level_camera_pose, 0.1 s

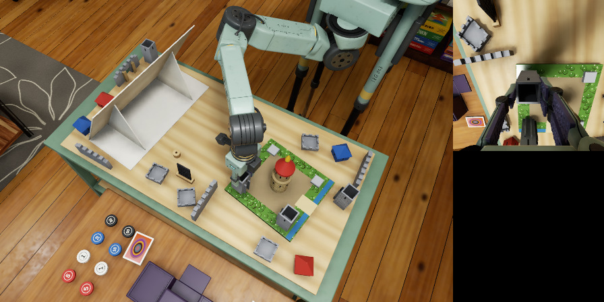R 40 869 394, 0 100 0, 65 0 76, 39. Base. Camera 985, 0 88 48, 100 0 0
R510717348500600500565500576039 B500500500

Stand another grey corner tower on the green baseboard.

R510719348500600500565500576028
